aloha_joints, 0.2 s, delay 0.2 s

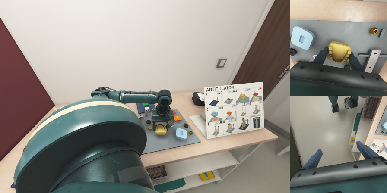R joints 137 37 -105 100 -51 98 -119, 389 -148 372, 0 0 -100, 0 100 0, 110. L joints 14 74 -20 125 74 -95 99, 335 351 66, 0 0 -100, -86 51 0, 63. Torso joints 424. Base. Head 60 32. Camera 74 77 514, 42 73 -53, 86 -50 0
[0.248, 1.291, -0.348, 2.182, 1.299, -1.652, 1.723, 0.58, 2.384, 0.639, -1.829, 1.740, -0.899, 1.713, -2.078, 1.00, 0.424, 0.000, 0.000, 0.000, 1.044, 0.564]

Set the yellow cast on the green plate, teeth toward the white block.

[0.210, 1.462, -0.292, 2.039, 1.437, -1.538, 0.946, 0.50, 2.384, 0.639, -1.829, 1.740, -0.899, 1.714, -2.078, 1.00, 0.424, 0.000, 0.000, 0.000, 1.042, 0.564]
